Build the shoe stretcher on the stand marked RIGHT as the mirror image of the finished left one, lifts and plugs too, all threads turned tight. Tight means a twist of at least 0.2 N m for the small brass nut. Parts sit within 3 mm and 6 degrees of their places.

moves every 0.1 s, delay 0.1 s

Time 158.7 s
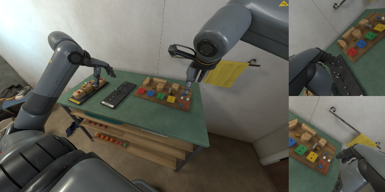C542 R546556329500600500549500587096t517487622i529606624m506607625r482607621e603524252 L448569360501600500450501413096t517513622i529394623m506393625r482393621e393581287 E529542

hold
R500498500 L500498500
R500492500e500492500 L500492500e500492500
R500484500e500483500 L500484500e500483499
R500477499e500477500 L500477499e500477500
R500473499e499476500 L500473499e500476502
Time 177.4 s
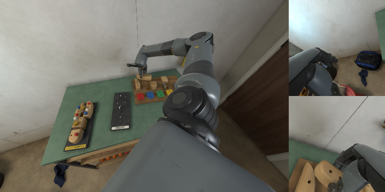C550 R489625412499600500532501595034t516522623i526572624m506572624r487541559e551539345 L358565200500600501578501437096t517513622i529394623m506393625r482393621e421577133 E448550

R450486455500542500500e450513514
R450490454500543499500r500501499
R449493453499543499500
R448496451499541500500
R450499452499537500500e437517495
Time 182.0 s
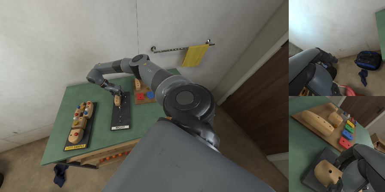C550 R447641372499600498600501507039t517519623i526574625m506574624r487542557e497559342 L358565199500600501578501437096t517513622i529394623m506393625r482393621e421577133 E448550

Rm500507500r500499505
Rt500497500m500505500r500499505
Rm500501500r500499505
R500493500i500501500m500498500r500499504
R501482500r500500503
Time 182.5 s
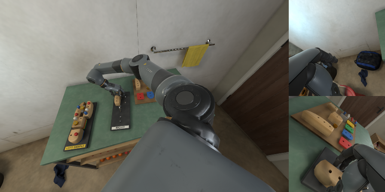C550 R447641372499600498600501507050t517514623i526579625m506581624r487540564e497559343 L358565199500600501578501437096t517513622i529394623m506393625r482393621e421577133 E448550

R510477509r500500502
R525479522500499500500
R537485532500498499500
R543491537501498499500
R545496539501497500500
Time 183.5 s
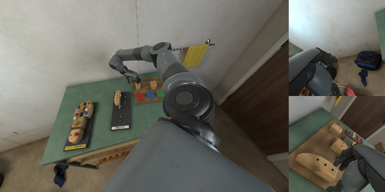C550 R481632402500600500599500514049t517514623i527579625m506580624r487540567e521550349 L358565199500600501578501437096t517513622i529394623m506393625r482393621e421577133 E448550

R512511510
hold
hold
hold
hold
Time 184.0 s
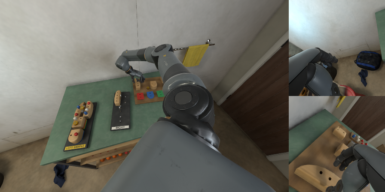C550 R486636405499600500599501514049t517514623i527579625m506580624r487540567e522551349 L358565199500600501578501437096t517513622i529394623m506393625r482393621e421577133 E448550

R500509501500499500500
R499517501
R499518500
R500513500
R500507499
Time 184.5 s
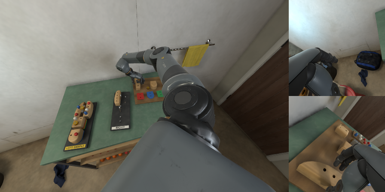C550 R485642406500600500599501515049t517514623i527579625m506580624r487540567e519555349 L358565199500600501578501437096t517513622i529394623m506393625r482393621e421577133 E448550

hold
R500500500
hold
Rt500503500i500497500m500497500
Rt500505500i500495500m500495500
Rt500505500m500495500
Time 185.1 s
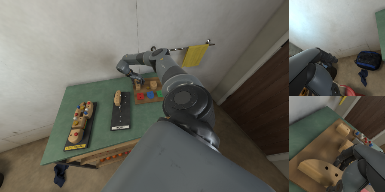C550 R485643406499600500599501515047t517515623i526578625m506578624r487540567e519556349 L358565199500600501578501437096t517513622i529394623m506393625r482393621e421577133 E448550

Rt500504500i500495500m500495500
Rt500504500i500495500m500498500
Rt500499500m500501500
Rt500509499m500496499r500500499
Rt501519496i499493498m500491497r500500497
R500498500t502527493i499489497m500487496
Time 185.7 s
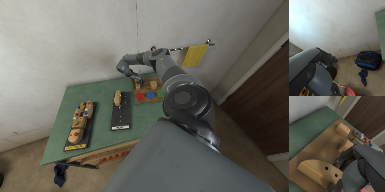C550 R485643406499600500599501515039t517518624i526573625m506574624r487540566e519556349 L358565199500600501578501437096t517513622i529394623m506393625r482393621e421577133 E448550

R500490499i499488497r500500497
R498480496t503526493i499486497m500486496r500500497
R492473484r500500497
R484471470500501500500r500500497
R477475457500502500500
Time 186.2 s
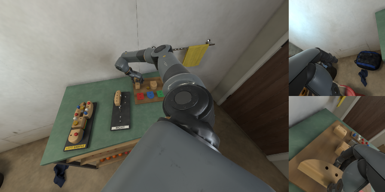C550 R483635401499600500599501515036t517520623i526573624m506573624r487540561e523549349 L358565199500600501578501437096t517513622i529394623m506393625r482393621e421577133 E448550

R472482450500502500500i499487497r500501497
R471489447499502500500
R470492446499503500500
R472495447r500501498
R475498453499502500500
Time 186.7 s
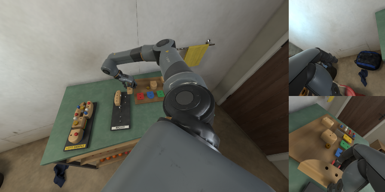C550 R468627375499600501599501511036t517520623i526572624m506573624r487541558e520547349 L358565199500600501578501437096t517513622i529394623m506393625r482393621e421577133 E448550

R483508468
R491518484
R498523495
R500522499
R500513500
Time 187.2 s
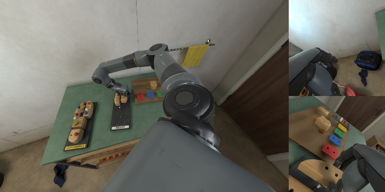C550 R462634363500600500600501510036t517520623i526572624m506573624r487542556e515552348 L358565199500600501578501437096t517513622i529394623m506393625r482393621e421577133 E448550

R500504500
hold
hold
hold
R500501502501500500500
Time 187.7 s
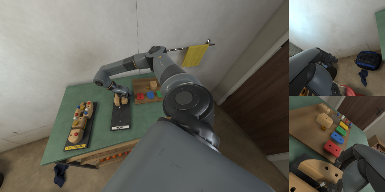C550 R462636363499600499600501510036t517520623i526572624m506573624r487542556e515553348 L358565199500600501578501437096t517513622i529394623m506393625r482393621e421577133 E448550

R500502503
R500503502501500500500
R500504501
R500505500
R500505500
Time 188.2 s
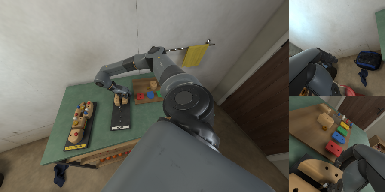C550 R462638364499600501600501510036t517520623i526572624m506573624r487542556e514554348 L358565199500600501578501437096t517513622i529394623m506393625r482393621e421577133 E448550

R500504500
R500504500
R501504500
R501504500
hold
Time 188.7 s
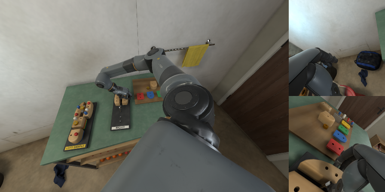C550 R462641364499600501600501510036t517520623i526572624m506573624r487542556e514555348 L358565199500600501578501437096t517513622i529394623m506393625r482393621e421577133 E448550

R500501500
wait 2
Rt502513498i499493499m500493499
Rt500501500i500499500m500499500
Rt500499500i500501500m500501500
Rt500499500i500502500m500502500
Rt500498500i500502500m500502500
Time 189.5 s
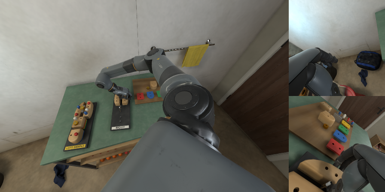C550 R462641364499600501600501510040t517518624i526574625m506575625r487542556e514555348 L358565199500600501578501437096t517513622i529394623m506393625r482393621e421577133 E448550

Rt500497500i500503500m500503500
Rt500495500i500503500m500503500
Rt500494500m500502500
hold
Rt500494500
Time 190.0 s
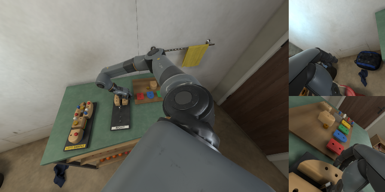C550 R462641364499600501600501510045t517517623i526578625m506578625r487542556e514555348 L358565199500600501578501437096t517513622i529394623m506393625r482393621e421577133 E448550

R499497500
R498490500t500493500
R498479500
R499469500
R500466499t500499500r500500502
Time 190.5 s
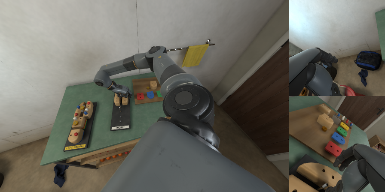C550 R462633364499600501600501510051t517511623i526578625m506578625r487542556e516551349 L358565199500600501578501437096t517513622i529394623m506393625r482393621e421577133 E448550

R501469500t500503500r500499505
R501479500t500504500r500500506
R500490500i500501500r500499506
Rt500502500r500499505
Rr500499504
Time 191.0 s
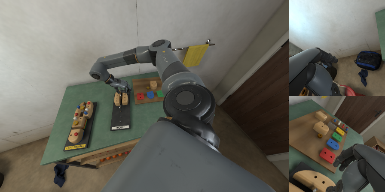C550 R462624364499600501600501510048t517514623i526578625m506578625r487541564e518547349 L358565199500600501578501437096t517513622i529394623m506393625r482393621e421577133 E448550

hold
hold
R501501499499503503500e504496501
R503503498498508508500
R504503497498514512500e521495502
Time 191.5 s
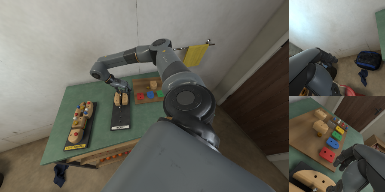C550 R463624363494600500600506504047t517514623i526578625m506578625r487540566e520545349 L358564199500600501578501437096t517513622i529394623m506393625r482393621e421577133 E448550

R505501495496521517500e528491500
R505498494495529520500e537488499
R504492494494537523500e542488497
R501484496492543524500e547486493
R500476501491549525500e550480488
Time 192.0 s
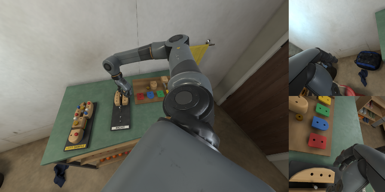C550 R462622361459591506577538449047t517515623i526578625m506578625r487540566e539541348 L358566199500600501578501437096t517513622i529394623m506393625r482393621e421578133 E448550

R501469506490554524500e550479483
R502461513488557522500e550476478
R504458519486557521500
R507457524486556519500
R511458527486553517500
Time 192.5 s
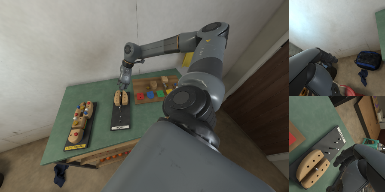C550 R464601370450577540480534408047t517515623i526578625m506578625r487540566e563528336 L358565199500600501578501437096t517513622i529394623m506393625r482393621e421577133 E448550

R514462527487547515500
R515468525489539513500
R514475521491531510500
R511484515494522507500
R506491509497512504500
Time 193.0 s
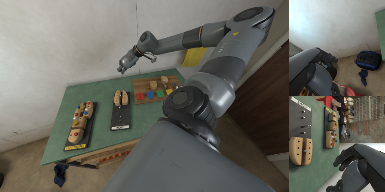C550 R472585382466578553421508439047t517515623i526578625m506578625r487540566e573519325 L358565199500600501578501437096t517513622i529394623m506393625r482393621e421577133 E448550

R502497503499504502500
R500499500
hold
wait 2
R498499501501500501500
R493497502502500502500
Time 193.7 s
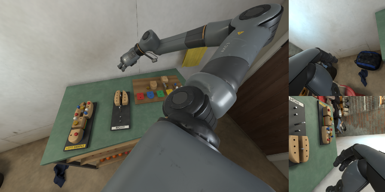C550 R472584383467577554419506441047t517515623i526578625m506578625r487540566e573519324 L358565199500600501578501437096t517513622i529394623m506393625r482393621e421577133 E448550

R487495503502500504500
R480492505503500506500e493501507
R475490507505501508500e491502509
R472490508506502509500e491505510
R468488510506503510500e490509512
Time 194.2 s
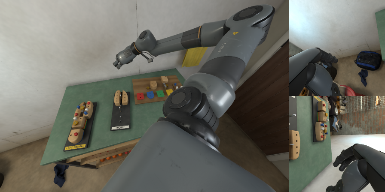C550 R462581386460570559418501443047t517515623i526578625m506578625r487540566e570520328 L358565199500600501578501437096t517513622i529394623m506393625r482393621e421577133 E448550

R469489512505505510500e490512513
R471489515505508511500
R475492518504510510500
R481498520502512508500
R489505522500515505500
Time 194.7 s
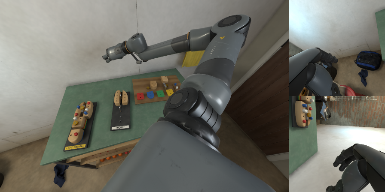C550 R448575394457558569412490454047t517515623i526578625m506578625r487540566e565528335 L358565199500600501578501437096t517513622i529394623m506393625r482393621e421577133 E448550

R499513524497517503500e498531509
R510521524494518499500e502535506
R522532520491518495500e506535502
R532538515488517492500e509536499
R542543513485516489500e510537496
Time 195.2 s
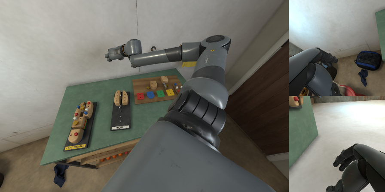C550 R453587406480566572402488484047t517515623i526578625m506578625r487540566e566545337 L358565199500600501578501437096t517513622i529394623m506393625r482393621e421577133 E448550

R552544513484514487500e511539492
R560545509482511487500e514541487
R565542502480507488500e516536483
R568544493478504490500e517534480
R568538485478501492500e517530478
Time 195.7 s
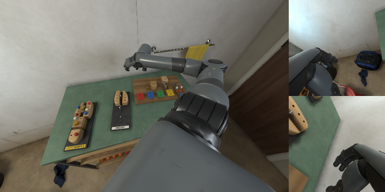C550 R484611408508587548400508503047t517515623i526579625m506578625r487540566e574565329 L358565199500600501578501437096t517513622i529394623m506393625r482393621e421577133 E448550

R565532478478498495500e517526476
R560526474479496498500e516522475
R556520473481496501500e515518475
R550515473484495503500e514514476
R544510475487495505500e512511478
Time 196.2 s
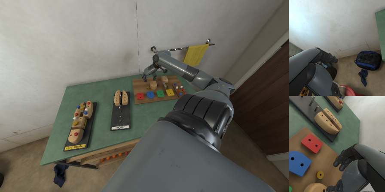C550 R517626394509599514401510494047t517515623i526579625m506578625r487540566e583576315 L358565199500600501578501437096t517513622i529394623m506393625r482393621e421577133 E448550

R536506478490495505500
R529503481492496504500
R521501486495497504500
R513500491497498503500
R506500496498499501500
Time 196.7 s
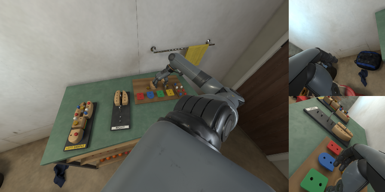C550 R533628384499600501401500486047t517515623i526579625m506578625r487540566e587579307 L358565199500600501578501437096t517513622i529394623m506393625r482393621e421577133 E448550

R502500499
hold
hold
R498513500t500495500i501506500m500506500
R497527501t500494500m500507500
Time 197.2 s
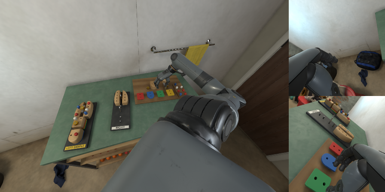C550 R533630383499600500401499486049t517514623i527580625m506579625r487540566e587579308 L358565199500600501578501437096t517513622i529394623m506393625r482393621e421577133 E448550

R498534501500500499500
R499535501i500502500
R500528500
R500520500
R500510500
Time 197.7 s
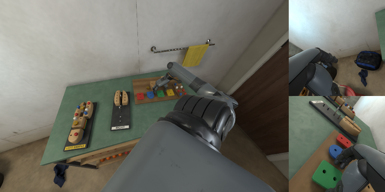C550 R533646383500600500401500486060t517509623i527585625m506585625r487540566e583584308 L358565199500600501578501437096t517513622i529394623m506393625r482393621e421577133 E448550

hold
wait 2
Rt500506500i500495500m500495500
hold
Ri500495500m500495500
Rt500501500i500499500m500499500
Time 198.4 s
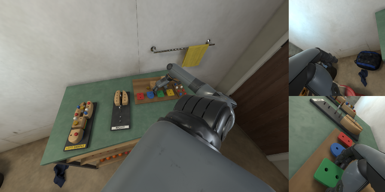C550 R533647383500600500401500486054t517511624i527581625m506582625r487540566e583585308 L358565199500600501578501437096t517513622i529394623m506393625r482393621e421577133 E448550

Rt500506500i500498500m500498500r500500499
Rt501512499i500495500m500495499r500500497
Rt501515499i500494500m500494499
Rt501513499r500500497
R500494500t501514498i499492499m500492498r500500497
R499483499
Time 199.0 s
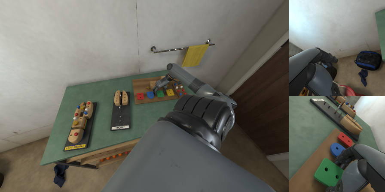C550 R533646383500600500401500486051t517513624i527581625m506581625r487540562e583585308 L358565199500600501578501437096t517513622i529394623m506393625r482393621e421577133 E448550

R489473494r500500497
R474467487
R460468479500501500500m500494499r500501497
R450474474
R445481471499501501500e499498503
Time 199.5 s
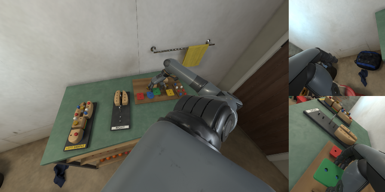C550 R517631375500600500401500487051t517513623i527580625m506581624r487541558e586582306 L358565199500600501578501437096t517513622i529394623m506393625r482393621e421577133 E448550

R443486470499501501500r500501498
R442490469
R442492470500501501500
R441494469500502501500
R440496469
